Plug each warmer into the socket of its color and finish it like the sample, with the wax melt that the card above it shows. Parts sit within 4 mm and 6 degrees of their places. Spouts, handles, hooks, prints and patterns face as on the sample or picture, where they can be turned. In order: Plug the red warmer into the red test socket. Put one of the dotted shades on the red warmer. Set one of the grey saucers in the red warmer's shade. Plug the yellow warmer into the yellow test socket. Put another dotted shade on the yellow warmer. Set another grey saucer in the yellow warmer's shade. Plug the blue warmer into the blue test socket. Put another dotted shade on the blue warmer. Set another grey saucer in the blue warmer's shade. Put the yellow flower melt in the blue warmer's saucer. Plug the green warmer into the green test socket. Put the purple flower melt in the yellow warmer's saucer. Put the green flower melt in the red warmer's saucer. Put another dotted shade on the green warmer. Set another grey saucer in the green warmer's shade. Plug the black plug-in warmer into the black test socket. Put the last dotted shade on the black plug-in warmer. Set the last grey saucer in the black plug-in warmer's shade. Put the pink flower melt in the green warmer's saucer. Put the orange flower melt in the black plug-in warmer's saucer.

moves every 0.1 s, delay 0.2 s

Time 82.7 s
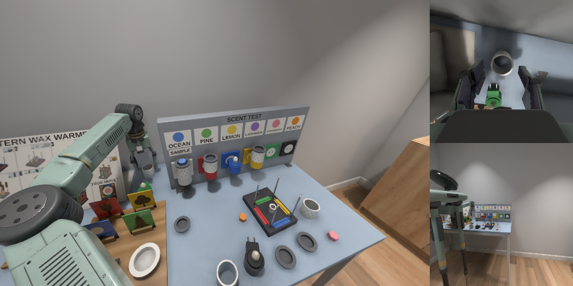C530 R418603383496600509589500546068e419563290

hold
hold
hold
R501509500500502500500
R502518500500503500500
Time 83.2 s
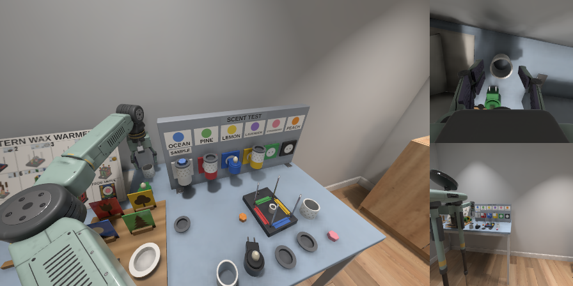C530 R418604385495599509589500546068e420563291

R501522499500504500500
R501519499500504500500
R501514499
R501510500
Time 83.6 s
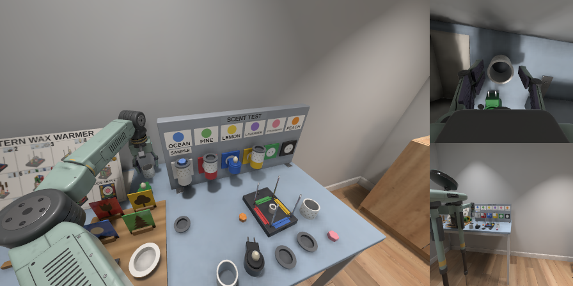C530 R418611385496599510591500542068e418566290

hold
hold
hold
R500500500500500500480
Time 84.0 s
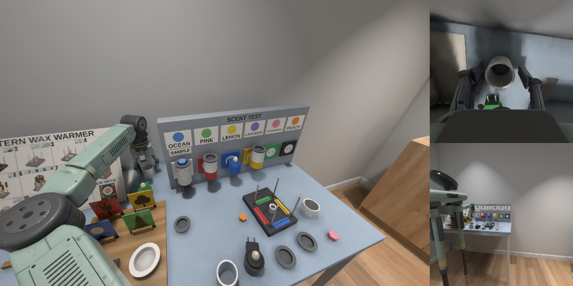C530 R419614385496599510591500541068e418569290

hold
hold
hold
hold
hold
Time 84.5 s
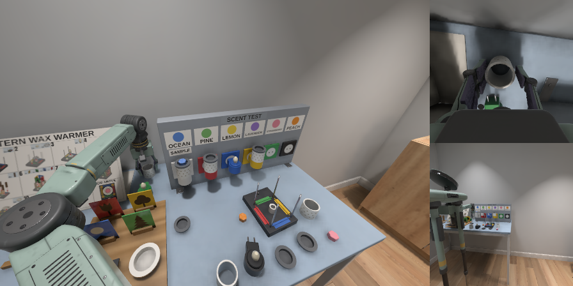C530 R419614385496599510591500541057e418569290

R500498499
R500490499500500500497
R501478497
R505465490
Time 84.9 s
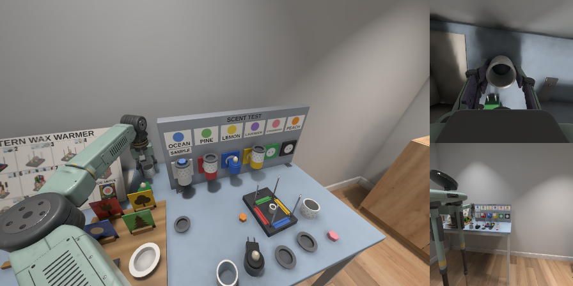C530 R419614384496599509591500541051e418568290

R509456481500501500500
R513454474
R515456470500501500500
R517457467500501500500
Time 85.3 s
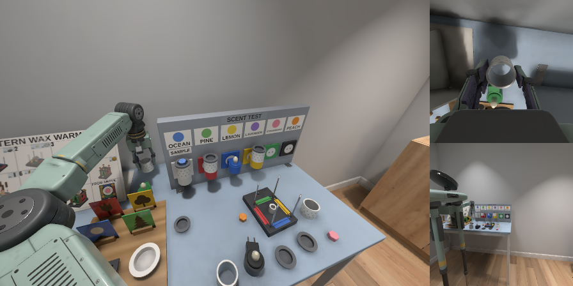C530 R421599379496599510591500540051e417562287

R517460466499502500500
R519461466499502499500
R522461466
R527462468500501499500
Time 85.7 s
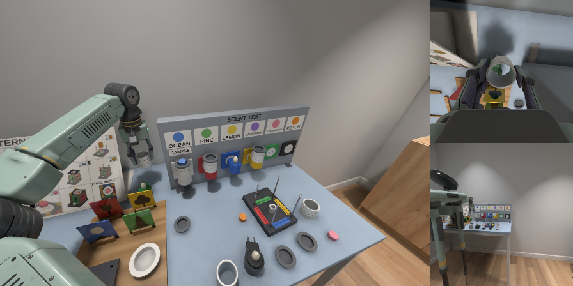C530 R428582366495599510592500539051e416553277

R532465472499502500500
R541472480499502500500
R548479487
R554488495500501499500
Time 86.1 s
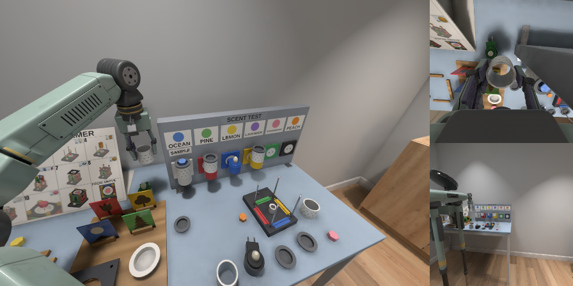C530 R440567353496599510593500537051e416545270

R556494500499502499500
R555498505499502499500
R555499508500502500500
R556500510
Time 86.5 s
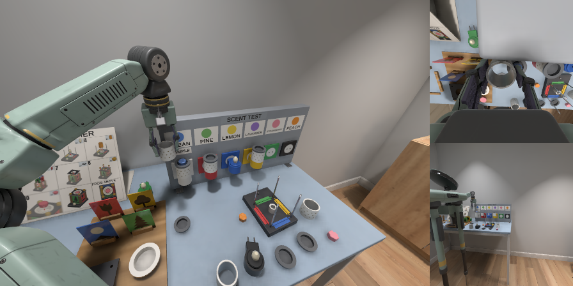C530 R462562351496599510594500535051e421539274

R555500512500502500500
R554501514e526497535
R553502515500501499500e527504539
R553506516500501499500
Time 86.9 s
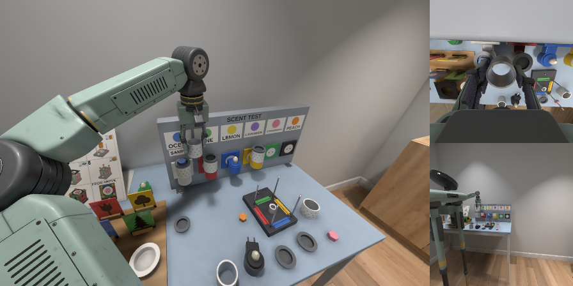C530 R485562356496599510594501533051e430535285

R551510517
R549514516501502500500
R547518516e528509529
R538519514e523517529
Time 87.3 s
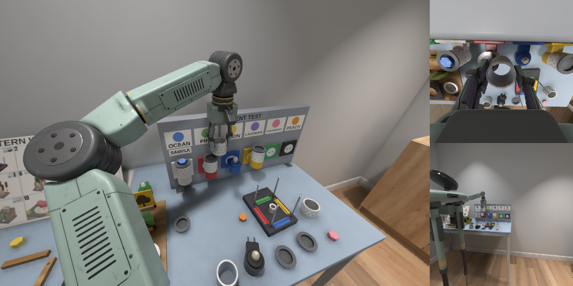C530 R506565363496599509595501532051e442535300

R527517511e516516522
R513509505
R504502501
R500500500
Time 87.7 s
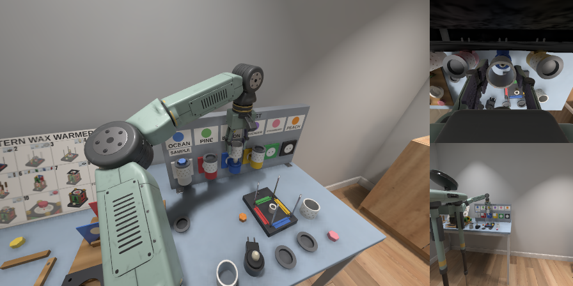C530 R520572367496599510595501530051e453540312

hold
hold
hold
R500510500500500499500
R500520500
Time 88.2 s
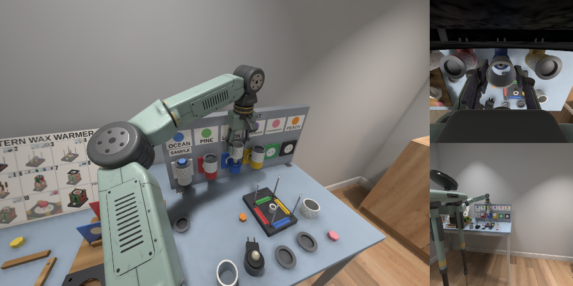C530 R521573368496599510595500530051e453540312

R499523501
R499519500
R500514500
R500510500
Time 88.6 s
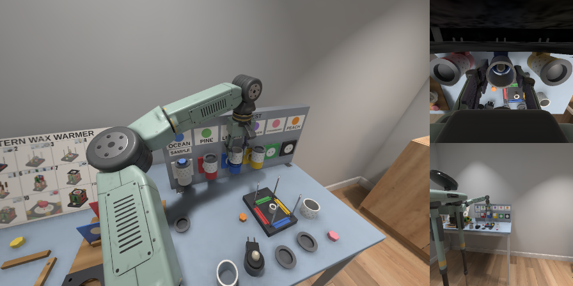C530 R521580368497599510595500531051e451543313

R500505500
hold
hold
R500500500500500500521
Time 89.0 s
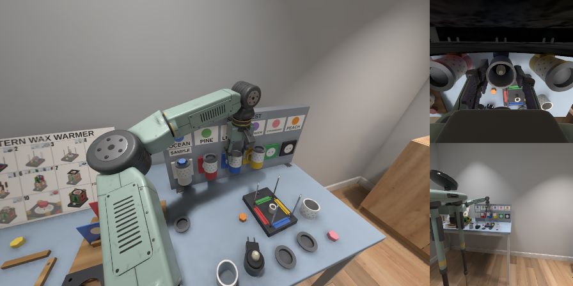C530 R521583368497599510595500531051e450545313

hold
hold
hold
hold
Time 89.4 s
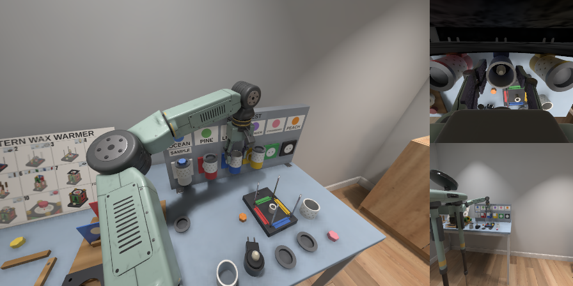C530 R521583368497599510595500531061e450545313

hold
R502499496500499500500
R504496488500498500500
R502496476500494500500
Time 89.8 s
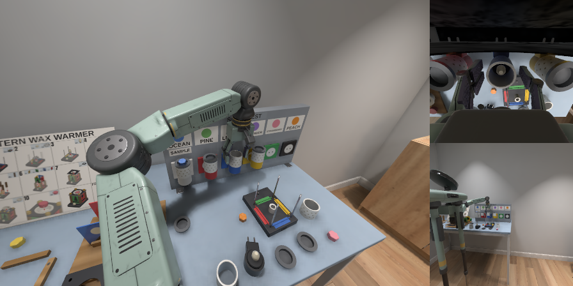C530 R521583368497599510595500531072e450545313

R495501464500487500500
R486508458499481500500
R477514460498477499500
R472517463498476499500
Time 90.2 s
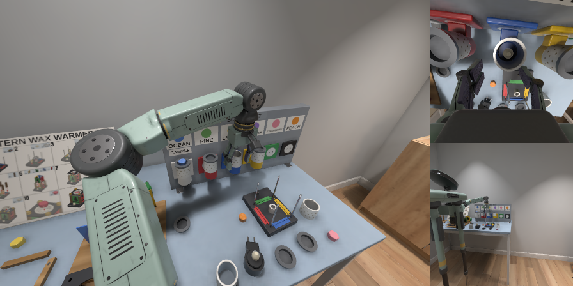C530 R521583359496599510592499539072e447543310

R469518468498476499500
R467519472499476499500e469515476
R466519475499475499500e469520477
R465520477498476499500
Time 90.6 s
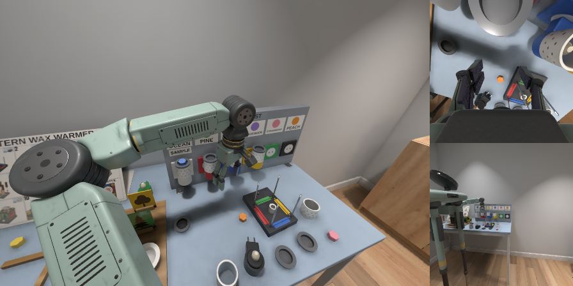C530 R509590342494600507571499570072e434543299

R465519478498476499500
R464520478499476499500
R461521479499476499500
R460522480499477500500
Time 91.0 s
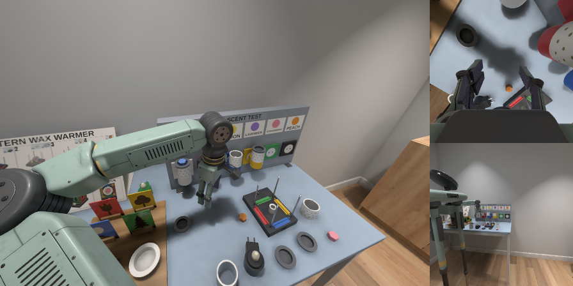C530 R496597334494600504547499588072e422549287

R460522481499478500500
R464520482499482499500
R471515486500489499500
R481510492500495500500
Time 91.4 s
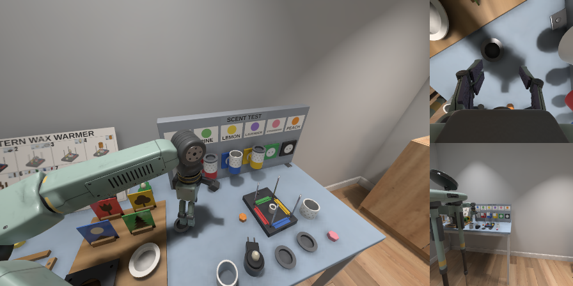C530 R478607324495600501511499599072e412554269

hold
hold
hold
hold
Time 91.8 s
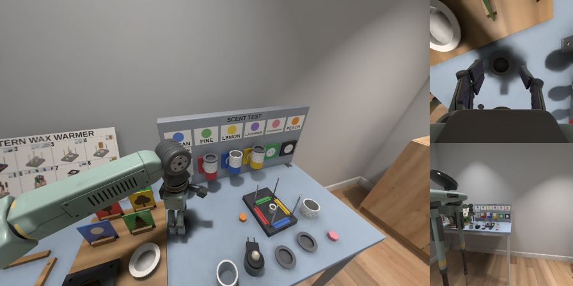C530 R472611321495600501504499600072e409558259

hold
R500511499
R500520499499500501500
R500521499
R500514500
